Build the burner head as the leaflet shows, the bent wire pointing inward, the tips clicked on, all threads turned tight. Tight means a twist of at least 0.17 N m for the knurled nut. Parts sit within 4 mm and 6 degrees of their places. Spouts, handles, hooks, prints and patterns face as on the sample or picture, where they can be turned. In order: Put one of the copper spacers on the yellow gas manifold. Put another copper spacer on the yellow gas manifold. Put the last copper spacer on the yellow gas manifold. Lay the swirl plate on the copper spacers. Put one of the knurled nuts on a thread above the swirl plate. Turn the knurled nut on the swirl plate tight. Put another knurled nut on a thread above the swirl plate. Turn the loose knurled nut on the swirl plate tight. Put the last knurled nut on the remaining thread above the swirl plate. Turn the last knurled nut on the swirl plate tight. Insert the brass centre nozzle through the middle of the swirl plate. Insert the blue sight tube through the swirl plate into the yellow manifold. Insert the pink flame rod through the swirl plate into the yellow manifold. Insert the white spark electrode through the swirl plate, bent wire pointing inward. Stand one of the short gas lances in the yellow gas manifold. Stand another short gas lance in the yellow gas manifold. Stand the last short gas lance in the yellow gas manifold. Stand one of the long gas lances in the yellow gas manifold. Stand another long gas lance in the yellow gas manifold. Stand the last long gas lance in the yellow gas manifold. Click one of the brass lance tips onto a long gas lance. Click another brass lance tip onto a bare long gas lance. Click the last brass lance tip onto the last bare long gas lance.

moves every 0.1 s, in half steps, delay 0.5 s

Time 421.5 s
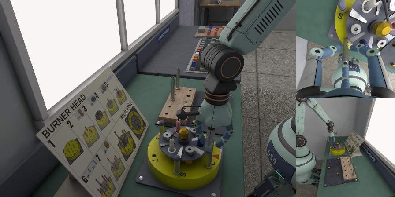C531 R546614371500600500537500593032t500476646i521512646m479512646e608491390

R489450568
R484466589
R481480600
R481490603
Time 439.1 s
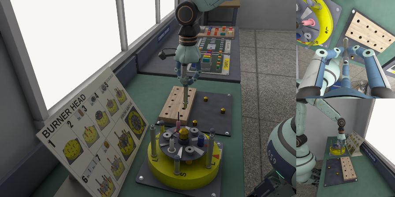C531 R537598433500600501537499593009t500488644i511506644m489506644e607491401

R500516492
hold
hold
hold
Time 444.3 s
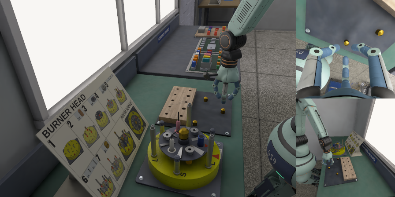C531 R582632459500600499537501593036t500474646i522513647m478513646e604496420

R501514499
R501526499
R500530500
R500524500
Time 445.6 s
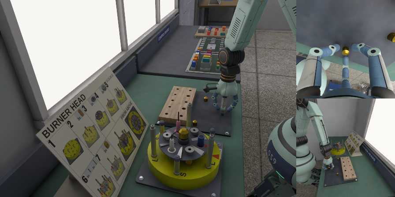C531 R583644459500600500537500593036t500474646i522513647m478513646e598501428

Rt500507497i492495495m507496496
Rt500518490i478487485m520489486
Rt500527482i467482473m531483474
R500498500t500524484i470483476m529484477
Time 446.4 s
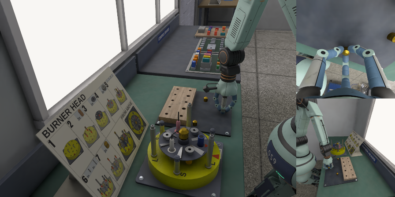C531 R583644459500600500537500593012t500487646i513507646m487508646e598501428

R489410486
R479404478
R468408469
R459414459
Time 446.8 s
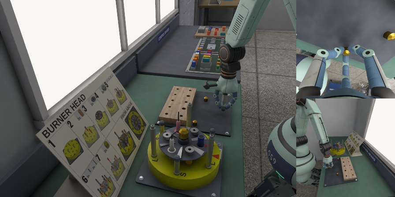C531 R582636459500600500537500593012t500488645i513507646m488508646e603497422

R451430450
R442442444
R434454438
R430464434
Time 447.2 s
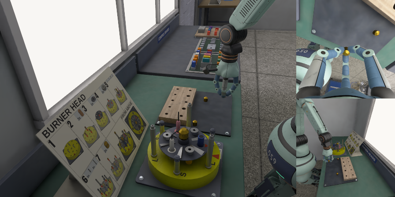C531 R578616455500600501537500593011t500488645i513507646m487507646e614490406

R429474430
R426482427m534481470
R423486427
R424488428
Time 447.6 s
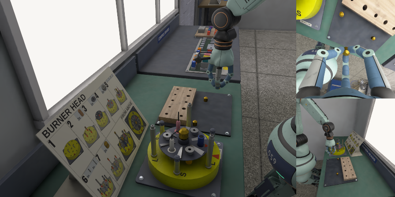C531 R565602443500600501537499593012t500488645i513507646m487507646e620488397

R424488428
R424488428
R423488427
R423490427
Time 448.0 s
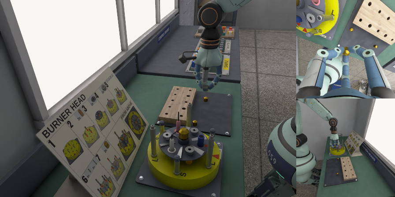C531 R550597427501600501537499593012t500488645i513507646m488508646e617488397

R426490430
R426492430
R429498430
R431502433
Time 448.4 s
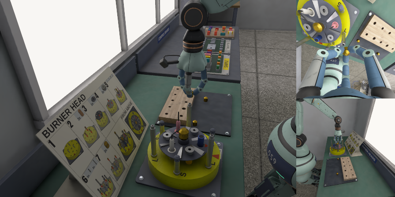C531 R533594412501600501537499593012t500488645i513507646m488508646e609490397

R437512439
R446522449
R463526466
R481526482
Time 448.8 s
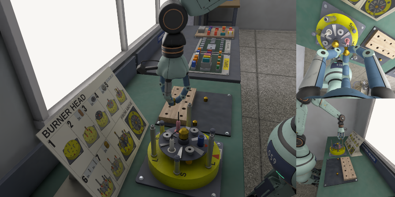C531 R517593396501600501537499593012t500488645i513507646m488508646e597495395

R496516496
hold
hold
R500500500
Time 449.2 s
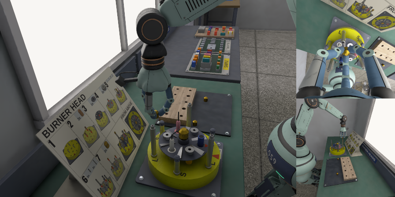C531 R506597385501600501537499593012t500488645i513507646m488508646e586501391

hold
R500504497499500501500
R500508497500500503500
R499512499
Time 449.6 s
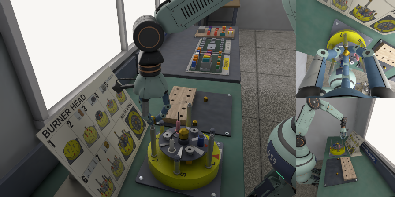C531 R505599385500600500537500593012t500488645i513507646m488508646e585501391

R499512499
R500514500
R500516500
R500518500
R500520500
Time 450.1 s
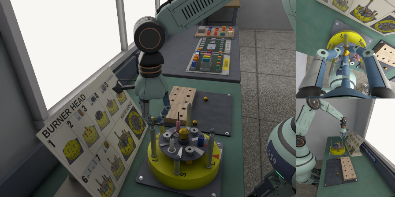C531 R505601384499600500537500593012t500488645i513507646m488508646e585501391

R500524500t500526482i464481469m534482471
R500524500
R499516501t500527481i464481469m533482472
R500504500
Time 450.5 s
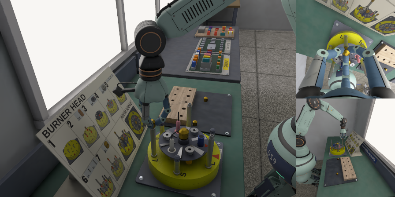C531 R505602384499600500537500593011t500488645i513507646m488507645e584502391

R500504500
hold
hold
Rt500514492i479489487m518489488
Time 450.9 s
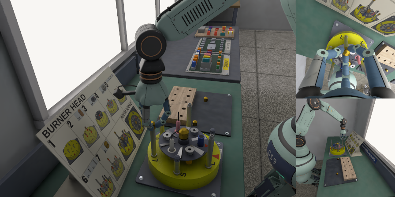C531 R505604384499600500537500593011t500488645i514507646m488507644e584502391

Rt500501500i499500500m501500500
Rt500498500i502501500m499501500
Rt500496500i503502500m497502500
Rt500489500i507505500m492504500
Rt500487501i508506500m490506501
Rt500490501i506504500m492504501
Rt500496501m497502501
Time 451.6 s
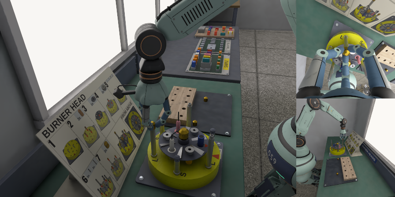C531 R505604384499600500537500593014t500487646i515507647m487508645e584502391

R500492500i500501500
R500476500
R508458512500504500500i499500500
R523446530500510500500
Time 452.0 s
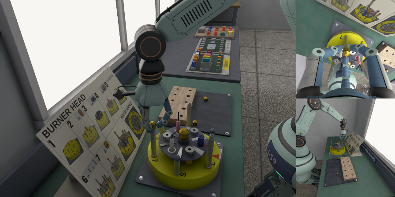C531 R505605384499600500537500593033t500476646i521512646m479512646e584502391

R541452552500516500500
R556472571499518499500
R564492580500518497500
R564506583501518499500
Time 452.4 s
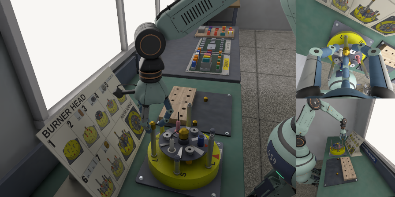C531 R505600385499600500538500592036t500474647i523513646m478513646e586501391

R564514583501520499500
R564520583501520499500
R563526581501518499500
R560534578500518500500
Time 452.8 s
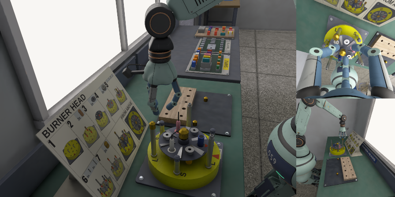C531 R515593397499600499548501588036t500474647i522513646m478513646e597495396

R554544570501516499500
R549552564501516499500
R541562555501518499500
R537572548501518499500
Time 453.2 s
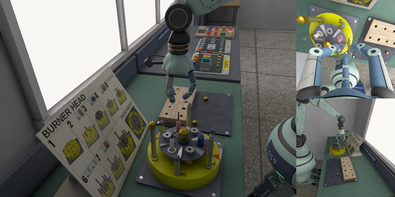C531 R529596415499600500561501580036t500474647i522513646m478513646e606491399

R528576539501516499500
R523582530500516500500
R515580519500514500500
R509580513501514501500
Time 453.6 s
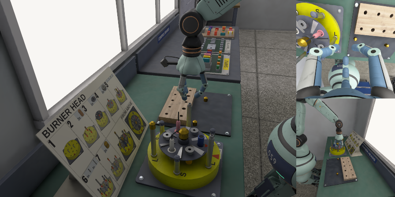C531 R541606430499600500570501571036t500474647i522513646m478513646e605492402

R504570507501512501500
R503550503501508499500
R500530500500506500500
hold
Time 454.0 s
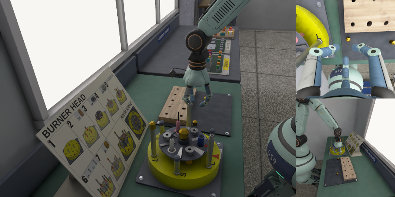C531 R547626438500600499579500561036t500474647i522513646m478513646e596496409

hold
hold
R501514499
R501526499
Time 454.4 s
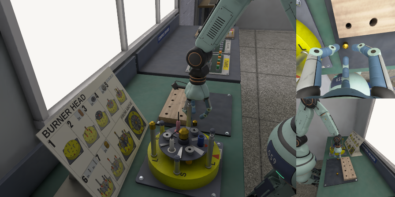C531 R548637439501600500583500555036t500474647i522513646m478513646e588501413

R500528500
R500524500
R500514500
R500504500
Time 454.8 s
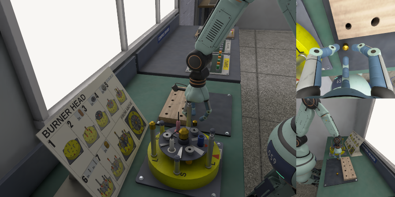C531 R548638439500600500584500555036t500474647i522513646m478513646e588502414

hold
hold
Rt500512500i490494500m510494500
hold
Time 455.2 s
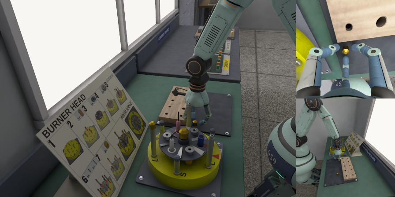C531 R548644439500600500584500555036t500474647i522513646m478513646e584505416

Rt500513500i490494500m510494500
Rt500505498i495497498m505497498
Rt500514493i483490490m517490490
Rt500523484i471483477m529483477
R500492500t500528481i466480471m533480471
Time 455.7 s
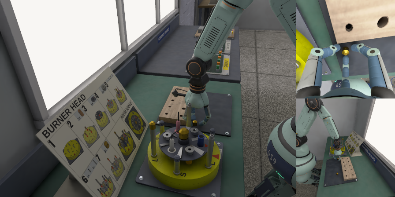C531 R548644439500600500584500555022t500482647i516510647m483510647e584505416

R500474500t500528481i466480470m533481471
R501448499500498500500m533480471
R500422497
R502404490501498499500
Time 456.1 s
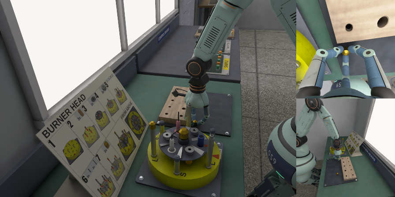C531 R548644439500600500584500555012t500487646i513508646m488508646e584505416

R501398480501498499500
R500396465500496500500
R500402450
R499412435499498499500
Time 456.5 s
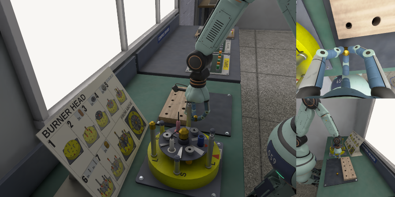C531 R548633439500600500583501555012t500487645i512508646m488508645e592499412

R498428422499498499500
R497444409499496499500
R498460398
R496472391
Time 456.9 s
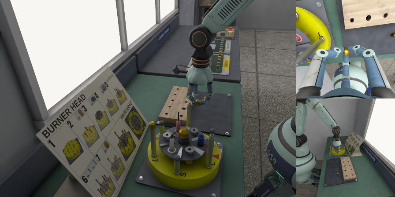C531 R548610431499600500582500557012t500487645i512507646m488508645e608491401

R498482392499498501500
R496490391497496500500
R498496392
R496502397497498500500
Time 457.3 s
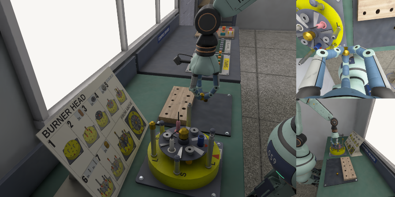C531 R547597412500600501581500559012t500487645i512507646m488508645e620488395

R496508402
R497516423497498500500
R499524452
R499522476
